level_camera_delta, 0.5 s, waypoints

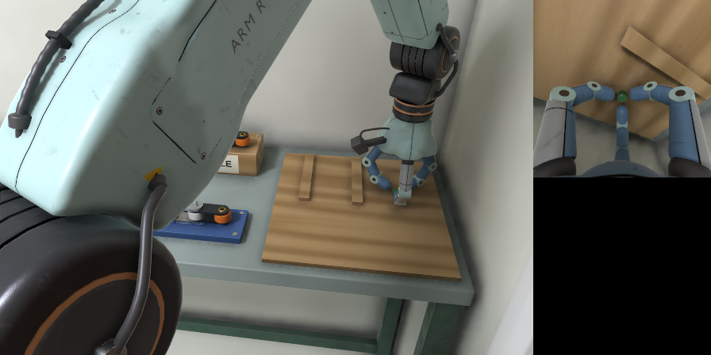R 218 462 618, 0 100 0, 15 0 99, 24, tips 0 -20 133, 17 10 133, -17 10 133. Base. Camera 1326, -1 57 82, 100 1 0

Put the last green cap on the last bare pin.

R500504500500500500489t500506500i495497500m504497500 B500500500
